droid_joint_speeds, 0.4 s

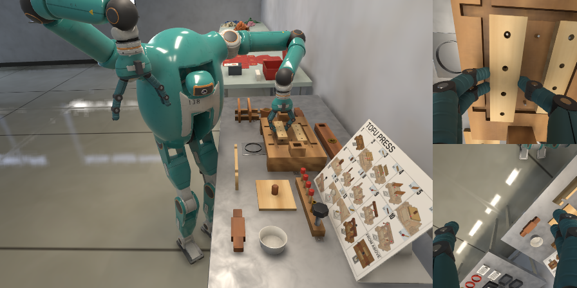R joints -6 134 26 109 132 -81 -60, 350 -337 1138, 0 0 -100, 0 100 0, 126, tips 0 -75 146, 12 74 147, -12 74 147. L joints 62 81 -71 129 -103 73 114, 328 286 850, 0 0 -100, 64 77 0, 34, tips 0 25 145, 12 -26 146, -12 -26 146. Torso joints 481. Base. Camera 1039 -576 1418, -70 50 -51, 60 80 -5

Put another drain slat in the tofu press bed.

[0.00, 0.00, 0.00, 0.00, 0.00, 0.00, 0.00, 0.00, 0.000, 0.000, 0.000, 0.000, 0.000, 0.000, 0.000, 0.000, 0.000, -0.04, -0.03, -0.02, -0.05, -0.02, -0.03, -0.03, 0.84, 0.000, 0.000, 0.000, 0.000, 0.000, 0.000, 0.000, 0.000, 0.000, 0.000, 0.000, 0.000, 0.000]
